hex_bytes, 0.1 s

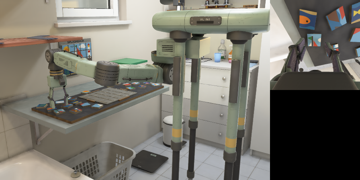R -397 422 1312, 1 100 0, 82 -1 57, 60. Base. Camera 490, 0 26 96, 100 2 0

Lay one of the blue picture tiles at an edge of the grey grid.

800800800800800800808800800800
